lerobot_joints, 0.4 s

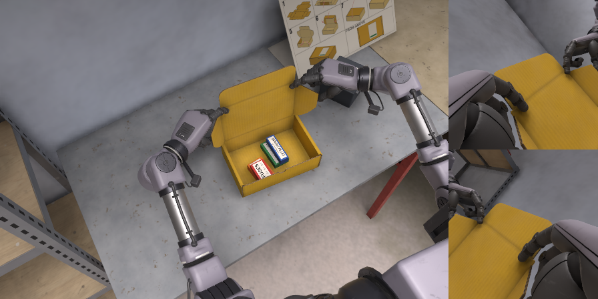R joints 18 4 97 71 -63 -58, 599 -84 194, 40 59 -70, 38 58 72, 49, tips 14 3 125, 24 89 126, 5 44 74, -11 40 66, -27 37 60. L joints 20 18 92 87 -62 -62, 602 171 193, 39 -60 -70, -37 59 -72, 48, tips 13 -3 125, 24 -89 125, 5 -43 74, -11 -40 66, -27 -38 60. Torso joints 519. Base. Camera 52 306 1028, 49 -13 -86, -38 -92 -8
{"right_j1.pos": 18.0, "right_j2.pos": 3.5, "right_j3.pos": 96.9, "right_j4.pos": 70.5, "right_j5.pos": -63.0, "right_j6.pos": -57.7, "right_grip.pos": 51, "right_thumb_x.pos": 13.6, "right_thumb_y.pos": 2.7, "right_thumb_z.pos": 124.7, "right_index_x.pos": 24.3, "right_index_y.pos": 88.9, "right_index_z.pos": 125.9, "right_middle_x.pos": 5.0, "right_middle_y.pos": 43.5, "right_middle_z.pos": 74.2, "right_ring_x.pos": -11.3, "right_ring_y.pos": 40.0, "right_ring_z.pos": 66.2, "right_little_x.pos": -27.0, "right_little_y.pos": 37.5, "right_little_z.pos": 59.7, "left_j1.pos": 19.7, "left_j2.pos": 17.9, "left_j3.pos": 91.5, "left_j4.pos": 87.5, "left_j5.pos": -62.3, "left_j6.pos": -62.0, "left_grip.pos": 50, "left_thumb_x.pos": 13.5, "left_thumb_y.pos": -3.1, "left_thumb_z.pos": 124.6, "left_index_x.pos": 24.4, "left_index_y.pos": -89.4, "left_index_z.pos": 125.1, "left_middle_x.pos": 5.0, "left_middle_y.pos": -43.5, "left_middle_z.pos": 74.2, "left_ring_x.pos": -11.3, "left_ring_y.pos": -40.0, "left_ring_z.pos": 66.1, "left_little_x.pos": -27.1, "left_little_y.pos": -37.8, "left_little_z.pos": 59.6, "t1.pos": 519.3, "forward.pos": 0.0, "left.pos": 0.0, "turn_left.pos": 0.0}

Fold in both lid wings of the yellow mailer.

{"right_j1.pos": 12.7, "right_j2.pos": -1.0, "right_j3.pos": 101.0, "right_j4.pos": 66.2, "right_j5.pos": -54.4, "right_j6.pos": -46.1, "right_grip.pos": 30, "right_thumb_x.pos": 15.8, "right_thumb_y.pos": 19.0, "right_thumb_z.pos": 124.9, "right_index_x.pos": 23.3, "right_index_y.pos": 72.3, "right_index_z.pos": 125.9, "right_middle_x.pos": 5.0, "right_middle_y.pos": 43.5, "right_middle_z.pos": 71.2, "right_ring_x.pos": -11.3, "right_ring_y.pos": 40.0, "right_ring_z.pos": 63.2, "right_little_x.pos": -27.0, "right_little_y.pos": 37.5, "right_little_z.pos": 56.7, "left_j1.pos": 14.0, "left_j2.pos": 14.9, "left_j3.pos": 97.3, "left_j4.pos": 84.1, "left_j5.pos": -52.4, "left_j6.pos": -48.7, "left_grip.pos": 50, "left_thumb_x.pos": 17.4, "left_thumb_y.pos": -4.1, "left_thumb_z.pos": 124.6, "left_index_x.pos": 24.4, "left_index_y.pos": -89.9, "left_index_z.pos": 125.1, "left_middle_x.pos": 5.0, "left_middle_y.pos": -43.5, "left_middle_z.pos": 74.3, "left_ring_x.pos": -11.3, "left_ring_y.pos": -39.7, "left_ring_z.pos": 66.7, "left_little_x.pos": -27.1, "left_little_y.pos": -37.7, "left_little_z.pos": 58.9, "t1.pos": 519.3, "forward.pos": -0.1, "left.pos": 0.0, "turn_left.pos": 0.0}
